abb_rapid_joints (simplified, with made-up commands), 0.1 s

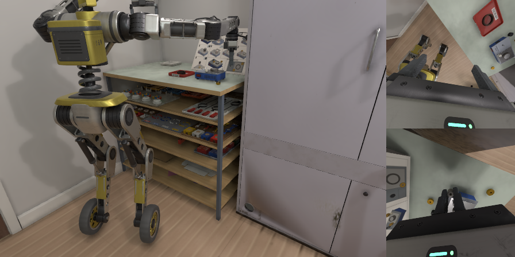R joints 69 77 -61 65 -98 95 -109, 407 -595 943, 1 0 -100, -100 -9 -1, 14. L joints 125 -13 -83 68 -58 100 -83, 320 -142 1166, 0 0 -100, 20 -98 0, 110. Torso joints 393. Base. Camera -974 -631 1156, 90 17 -41, 18 -98 -3
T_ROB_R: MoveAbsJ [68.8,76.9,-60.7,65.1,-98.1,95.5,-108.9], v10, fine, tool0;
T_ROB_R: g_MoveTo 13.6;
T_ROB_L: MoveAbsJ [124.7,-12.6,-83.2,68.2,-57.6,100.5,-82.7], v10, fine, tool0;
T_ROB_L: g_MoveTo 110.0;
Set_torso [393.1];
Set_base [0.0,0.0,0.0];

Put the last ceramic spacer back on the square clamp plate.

T_ROB_R: MoveAbsJ [68.3,78.3,-60.3,73.1,-96.4,96.6,-113.0], v400, fine, tool0;
T_ROB_R: g_MoveTo 0.0;
T_ROB_L: MoveAbsJ [124.7,-12.7,-83.2,68.1,-57.6,100.5,-82.7], v10, fine, tool0;
Set_base [0.1,0.1,0.0];
